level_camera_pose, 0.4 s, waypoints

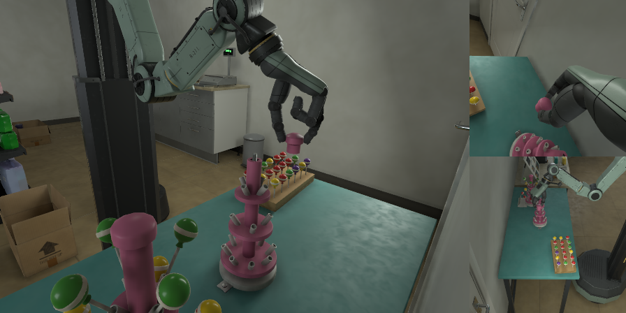R 130 146 531, 1 100 0, 99 -1 -13, 18, tips 20 30 148, 20 80 150, 8 55 76, -14 52 67. Base. Camera 418, 1 35 94, 100 -3 0
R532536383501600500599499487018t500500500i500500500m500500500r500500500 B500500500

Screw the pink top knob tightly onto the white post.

R516527367500600500600500493002t501513497i502488497r500499500
